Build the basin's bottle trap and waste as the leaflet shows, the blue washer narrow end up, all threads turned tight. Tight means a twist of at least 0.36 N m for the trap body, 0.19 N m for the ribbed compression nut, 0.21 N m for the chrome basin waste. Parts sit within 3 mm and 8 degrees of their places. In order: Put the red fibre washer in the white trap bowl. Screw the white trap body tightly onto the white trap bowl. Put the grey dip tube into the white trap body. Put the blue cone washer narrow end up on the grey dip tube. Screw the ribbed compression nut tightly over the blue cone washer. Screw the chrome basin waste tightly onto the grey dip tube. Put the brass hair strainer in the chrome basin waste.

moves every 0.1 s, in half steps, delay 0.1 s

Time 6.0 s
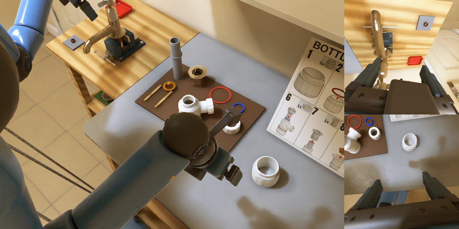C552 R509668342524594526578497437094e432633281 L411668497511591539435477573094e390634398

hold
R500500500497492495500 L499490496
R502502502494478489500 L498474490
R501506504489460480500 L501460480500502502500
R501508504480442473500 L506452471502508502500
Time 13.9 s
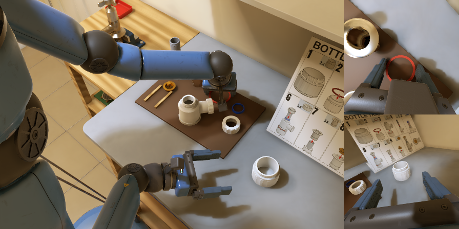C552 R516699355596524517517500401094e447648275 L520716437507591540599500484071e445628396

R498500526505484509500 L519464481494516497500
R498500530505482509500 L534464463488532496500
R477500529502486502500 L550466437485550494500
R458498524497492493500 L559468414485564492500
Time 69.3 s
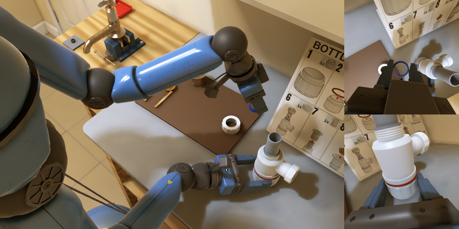C552 R544713361596525516517500401067e448665291 L541676389537593503515497401039e443646385

L519442398504530503500
L517464401504528503500
L515484413504524503500
L511504443502516502500
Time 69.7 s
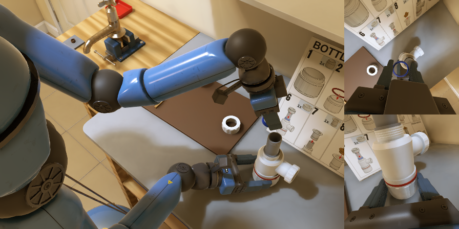C552 R544713361596525516516500401067e448665291 L545665368535594497493500400039e450640377

L504514472500508500500
L500512490
hold
hold
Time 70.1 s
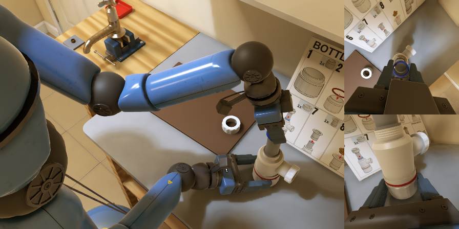C552 R544713361596525516517500401067e448665291 L546667362534594496487500401039e451638374

hold
L500500500
L502502500
L502504500502500500500
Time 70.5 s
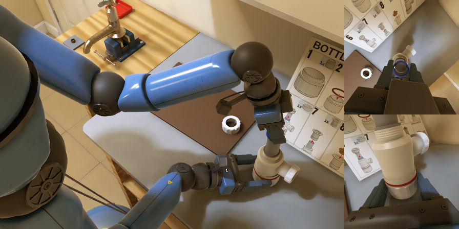C552 R544713361596525516517500401067e448665291 L546667362534594496488500401039e451638374

L500508500
L500510498
L500510500
L498510500
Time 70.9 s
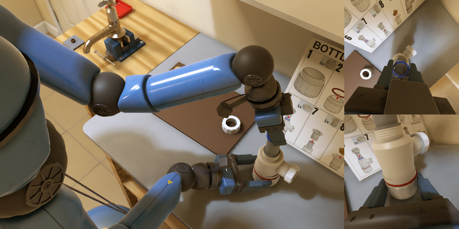C552 R544713361596525516517500401067e448665291 L547669362534594497487501401039e451638374

L498510500
L500510500
hold
hold
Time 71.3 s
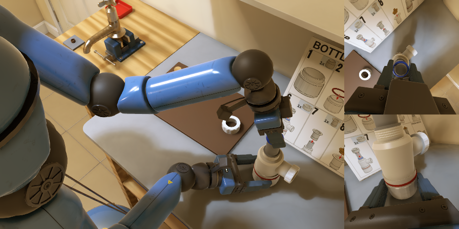C552 R544713361596525516517500401067e448665291 L547672362534594497487501401039e451639374

hold
hold
L498512500
L498528500
L498544500
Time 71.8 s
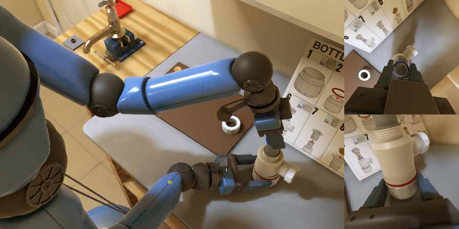C552 R544713361596525516517500401067e448665291 L547674362534594497488501401039e450639374

L498550500
L498542500
L498526500
L498512500
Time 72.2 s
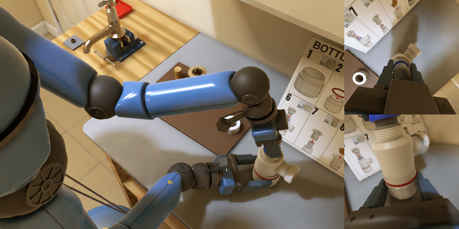C552 R544713361596525516517500401067e448665291 L546683362534594497487501401039e448641374

hold
hold
L500500500500500500520
hold
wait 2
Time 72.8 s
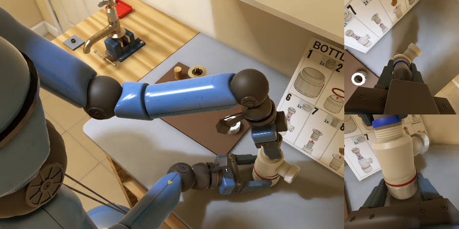C552 R544713361596525516517500401067e448665291 L546684362534594497487501401038e448642374

hold
hold
hold
hold
L500482500
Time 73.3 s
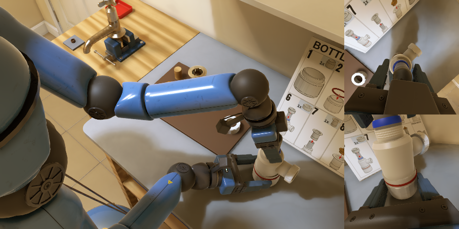C552 R544713361596525516517500401067e448665291 L546684362534594497487501401058e448642374

L498462500498500500503
L494442501496492501500
L489432504491480503506
L480438511483464504500
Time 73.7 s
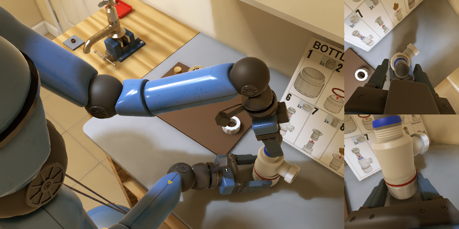C552 R544713361596525516517500401067e448665291 L545675362534594496492499400064e449641374

L469454520479450505504
L456478536476436509500
L450500551474426510504
L450528565476424513500
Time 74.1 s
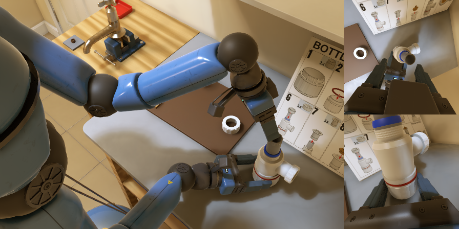C552 R544713361596525516517500401067e448665291 L538667368531595494534483408072e447643377

L452552576482426515500
L460570577485430516500
L469580574489432519500
L477586569493436521500
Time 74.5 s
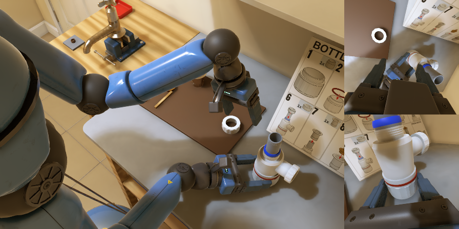C552 R544713361596525516517500401067e448665291 L528679384523597496579479443072e440649383

L486590565494440523500
L491588557496444524500
L494580552499448522500
L496560538500460516500
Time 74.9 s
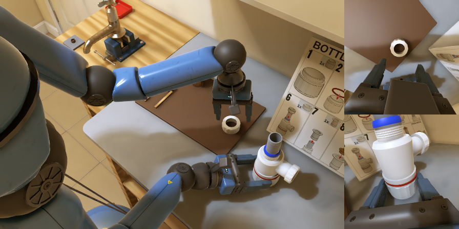C552 R544713361596525516517500401067e448665291 L525699398506600499599494485072e442647388

L499538522500474510500
L499518510501488504500
hold
hold
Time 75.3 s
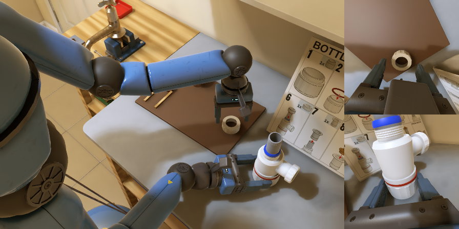C552 R544713361596525516517500401067e448665291 L525707403499600500600501502072e446643391

hold
L500518500500500498500
L500538500
L500544500
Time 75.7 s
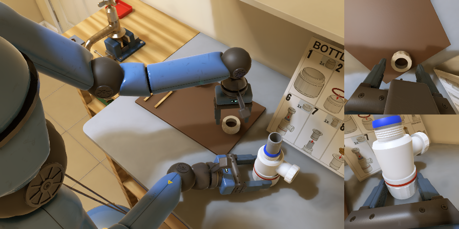C552 R544713361596525516517500401067e448665291 L525710403500600500600500502072e446643391

L502536500
L500520500
hold
hold
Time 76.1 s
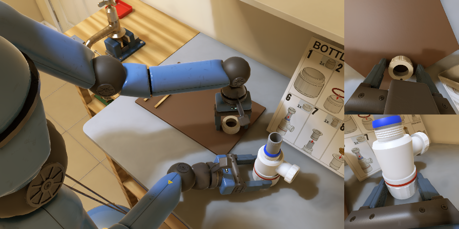C552 R544713361596525516517500401067e448665291 L525716403500600500600500502072e447642391

L498498498500498500468
hold
L500500500
hold
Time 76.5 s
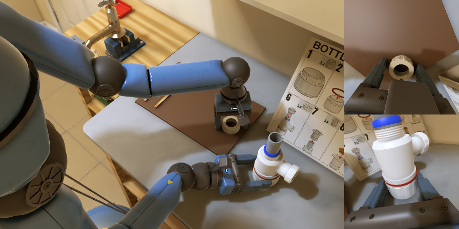C552 R544713361596525516517500401067e448665291 L525716402500600500600500503069e447642391

hold
hold
hold
hold
L500480498
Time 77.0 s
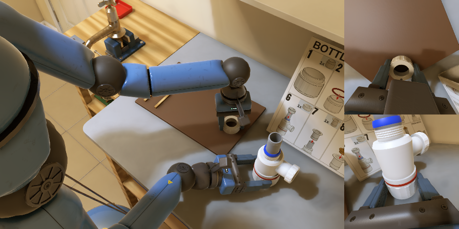C552 R544713361596525516517500401067e448665291 L525716403500600500600500503051e447642391

L503460494501498496500
L511436481500486488500
L517418466499472480500
L525408453496460475500
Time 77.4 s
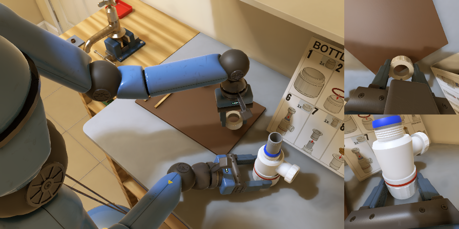C552 R544713362596525516517500401067e448665291 L527705400507600500599493510051e444645390

L529404444492454474500
L531402442489452480500
L529402444488452488500
L529406442486450498500
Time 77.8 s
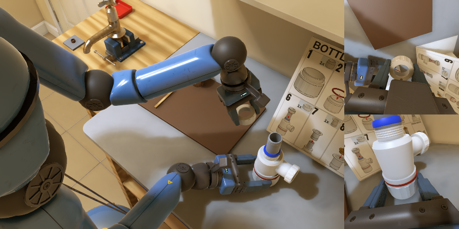C552 R544713361596525516517500401067e448665291 L533684388523597500587479544051e441647385

L530412438485448506500
L531428430487446516500
L529450426490444525500
L529476429494448527500
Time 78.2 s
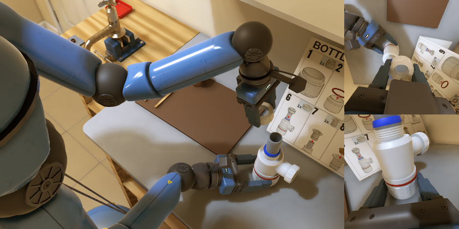C552 R544713362596524516516500401067e448665291 L540667373516599499563491577051e453638379

L523498441498458524500
L514512462500474516500
L505518482499488508500
L499514494500496502500
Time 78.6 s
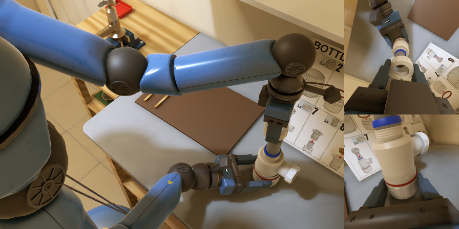C552 R544713361596525516517500401067e448665291 L544667362500600500541500591051e465621373

hold
hold
hold
hold
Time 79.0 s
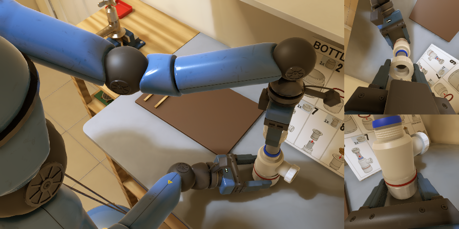C552 R544713361596525516517500401067e448665291 L544668362500600500540500591051e465620372

L502502498500498500500
L504504499
L504506499
L502510498
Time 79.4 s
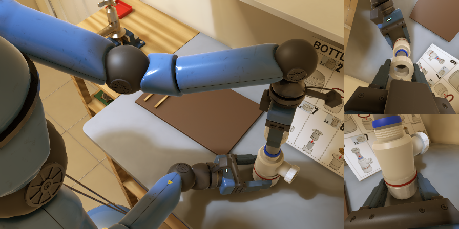C552 R544713361596525516517500401067e448665291 L545669362500600500540500592051e466619372

L500510498
L498510500
L498510500
L500510500
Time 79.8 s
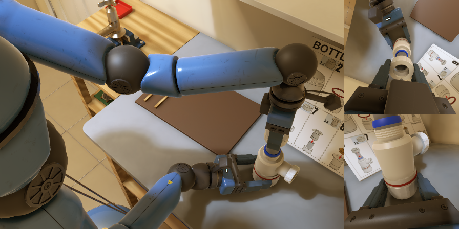C552 R544713361596525516517500401067e448665291 L545672362500600500540500592051e466619372

L500510500
L498510500
L498510500
L500508500
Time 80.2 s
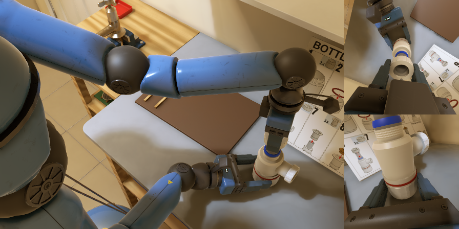C552 R544713361596525516517500401067e448665291 L545674362500600500540500592051e466620372

L500508500
L500508500
L498506500
hold
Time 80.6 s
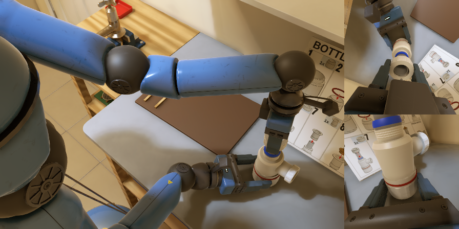C552 R544713361596525516517500401067e448665291 L545676362500600500540500592051e466619372

hold
L500490502
L500476502
L500468500
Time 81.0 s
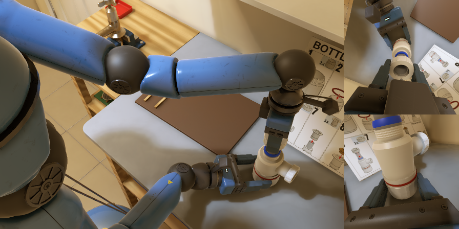C552 R544713361596525516517500401067e448665291 L545674362500600500540500592051e466620372

L498468498
L498480498
L498492500
hold
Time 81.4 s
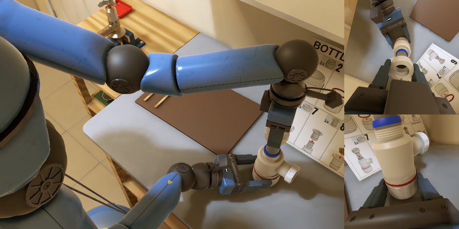C552 R544713361596525516517500401067e448665291 L545669362500600500540500592051e466619372

hold
hold
L498502500
L498506500
L498508500
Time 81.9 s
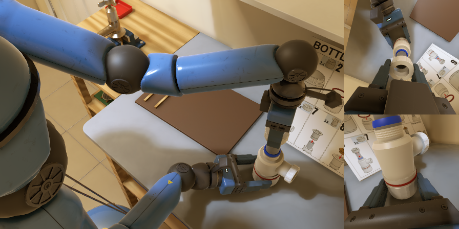C552 R544713361596525516517500401067e448665291 L545670362500600500540500592051e466619372

L500508500
L500508500
L498508500
L498510500
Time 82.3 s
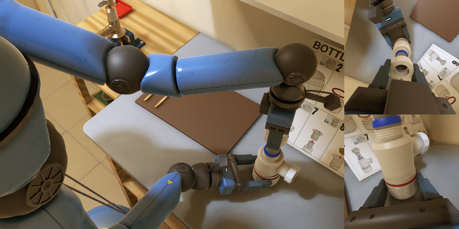C552 R544713361596525516517500401067e448665291 L545672362500600500540500592051e466619372

L500510500
L500508500
L500508500
L498510500
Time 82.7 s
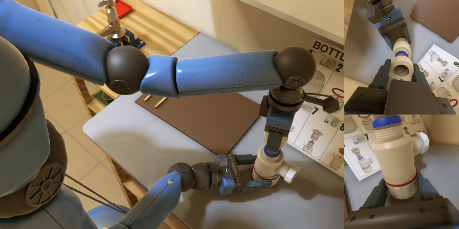C552 R544713361596525516517500401067e448665291 L545674362500600500540500592051e466620372

L498508500
L500508500
L500508500
hold
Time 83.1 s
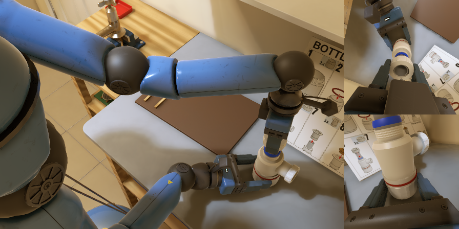C552 R544713361596525516517500401067e448665291 L545676362500600500540500592051e466620372

hold
hold
L498500500502500500500
hold
L500504498
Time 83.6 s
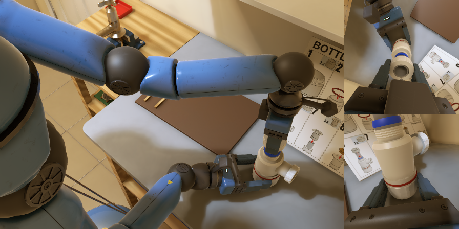C552 R544713361596525516517500401067e448665291 L545677362500600500540500592051e465620372

L500514500
L498528500
L498538500
L498538500
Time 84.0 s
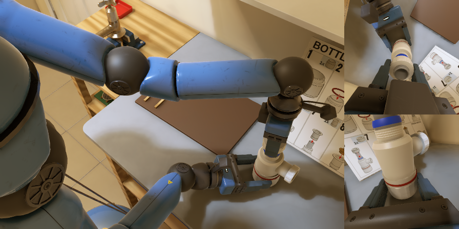C552 R544713361596525516517500401067e448665291 L545680362500600501540499592051e466620372

L500528500
L500514500
L500504500
hold
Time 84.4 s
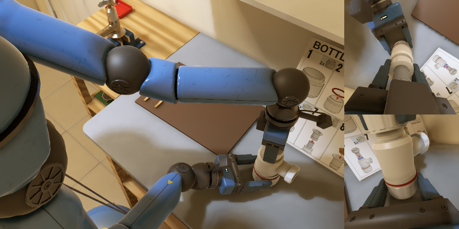C552 R544713361596525516517500401067e448665291 L545686362500600501540499592051e466619372

hold
L500502500500528500500
L500502500500558500500
L500502500500580498500
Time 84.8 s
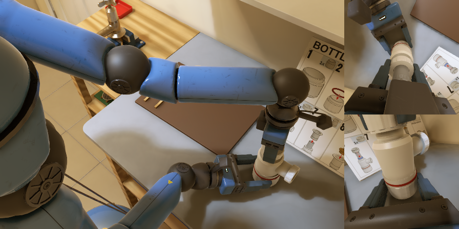C552 R544713361596525516516500401067e448665291 L545686362500600501547499588051e466619372

L500502500500598498500
L500502500500606500500
L500504498500608498500
L500504498500608498500
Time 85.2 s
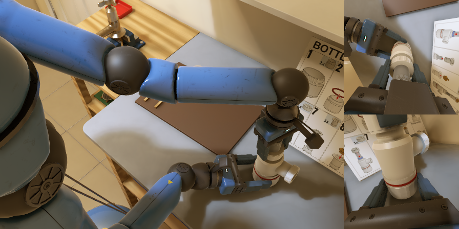C552 R544713361596525516516500401067e448665291 L545686362500600501593500537051e466620372

L500504498500608498500
L502504498498608498500
L502504498498606498500
L502502498498606498500
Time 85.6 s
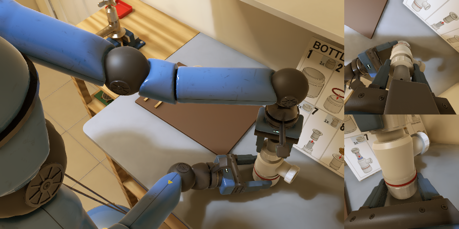C552 R544713361596525516516500401067e448665291 L545686362500600500591500458051e466620372

L500502498498608498500
L500502498498608498500
L501502496498608498500
L501502496498608498500
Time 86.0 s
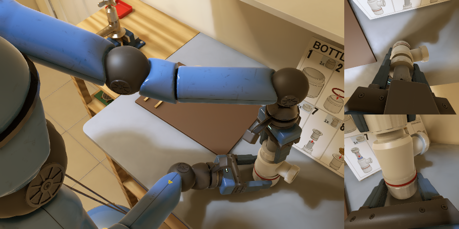C552 R544713361596525516516499401067e448665291 L545687362500600500532500405051e466620372

L501502496498608500500
L500502498498606500500
L498502498498606500500
L498502498498608500500
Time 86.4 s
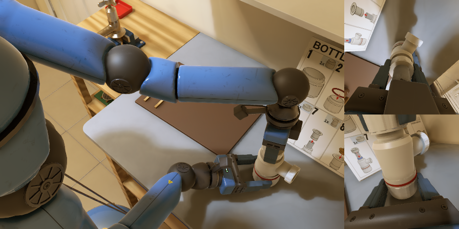C552 R544713361596525516516500401067e448665291 L545687362500600500453500412051e466619372

L498500498498608500500
L498500498498608500500
L498500498498606500500
L498500498498606500500
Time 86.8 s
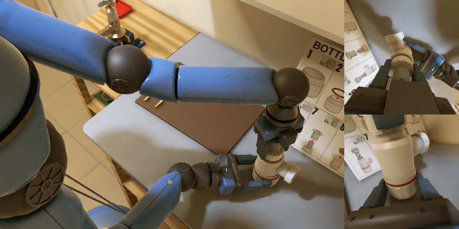C552 R544713361596525516516500401067e448665291 L545687361500600500404500474051e466619372

L498500498500608500500
L498500500500608500500
L500500500500606500500
L500500500498606500500
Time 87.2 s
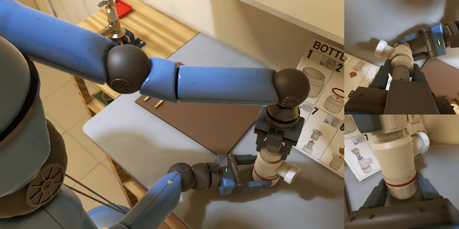C552 R544713361596524516516500401067e448665291 L545687361499600500415499552051e466619372

L500500500498604498500
L500500500500584498500
L500500500500560498514
L500500500498532500500
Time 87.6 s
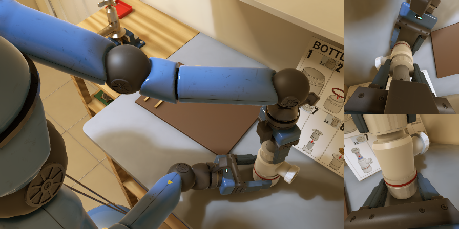C552 R544713361596524516516500401067e448665291 L545687362499600501472499596051e466619372

L500500500498510500500
hold
hold
hold
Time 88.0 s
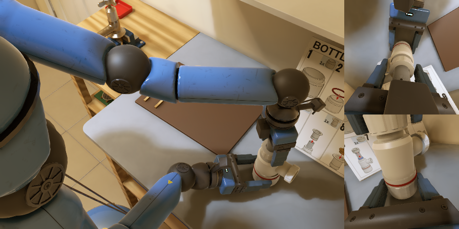C552 R544713362596525516517500401067e448665291 L545687362499600500486500599065e466619372

L500500500500472500500
L500500500500440498500
L500498500500412498500
L498500500500396500500
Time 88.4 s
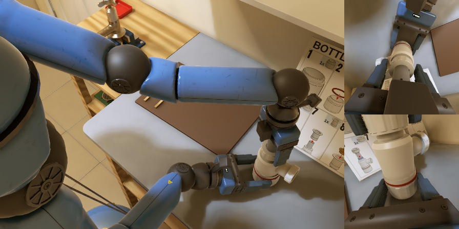C552 R544713361596525516517500401067e448665291 L545687362500600500465500594065e466619372

L498498500500388500500
L500498498500386500500
L500500498500388500500
L498500500500388500500
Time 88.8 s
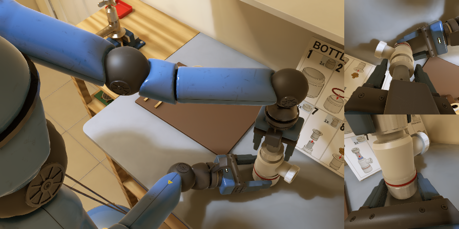C552 R544713361596525516517500401067e448665291 L545687361500600500407500537065e466620372

L498500500500386500500
L500498500500386500500
L500498500500386500500
L500498500500388500500
